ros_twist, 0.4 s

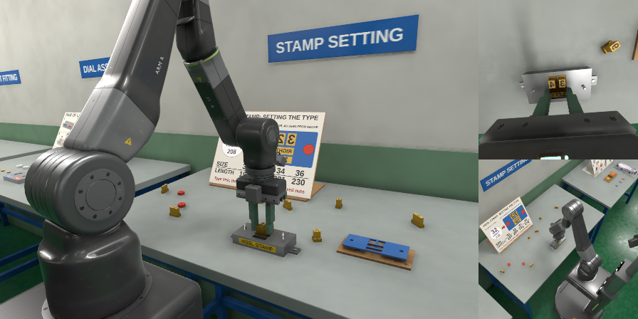R 425 -98 48, 0 0 -100, 0 -100 0, 30. Base. Camera -179 -455 392, 80 55 -24, 55 -83 -5

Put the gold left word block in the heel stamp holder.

twist: {linear: {x: 0.001, y: 0.001, z: -0.014}, angular: {x: 0.00, y: 0.00, z: 0.00}}
gripper: {position: 0.000}
cmd_vel: {linear: {x: 0.000, y: 0.000}, angular: {z: 0.000}}
